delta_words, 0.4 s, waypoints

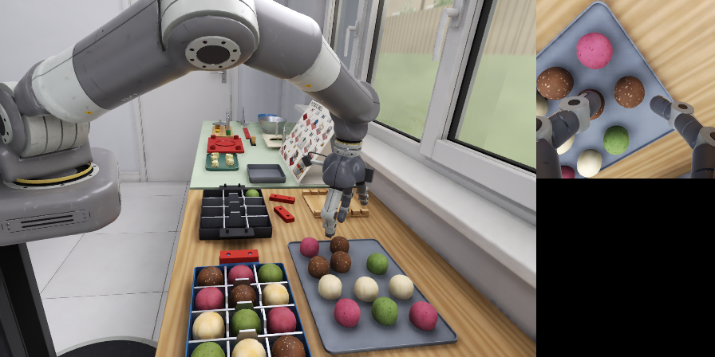R 186 370 675, 0 100 2, 52 -2 85, 54, tips 0 -39 176, 30 121 160, 0 37 178, -30 125 157. Base. Camera 462, 2 37 93, 100 -5 0

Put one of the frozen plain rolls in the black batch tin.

R right 62 down 1 near 76 tipnear 1 ccw 1 open 1t500500500i500505496m500500500r500500500 B500500500
